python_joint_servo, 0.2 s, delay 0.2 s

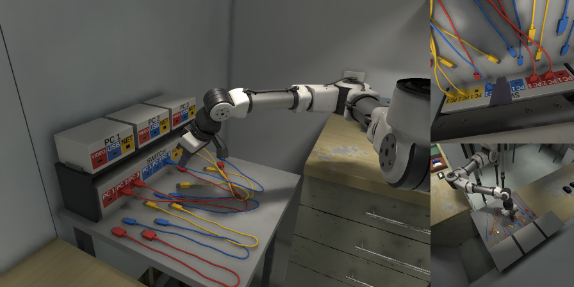R joints 63 88 -91 119 65 -70 50, 773 -3 97, 49 9 -87, -19 98 0, 0. Torso joints 627. Base. Camera 250 507 502, 56 -71 -43, -77 -63 3
arm.servo_j([1.095, 1.539, -1.594, 2.081, 1.141, -1.214, 0.865])
arm.gripper.move(0.000)
torso.move(0.627)
base.move(0.000, 0.000, 0.000)

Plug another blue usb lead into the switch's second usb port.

arm.servo_j([0.994, 1.532, -1.612, 2.141, 1.079, -1.271, 1.023])
torso.move(0.625)
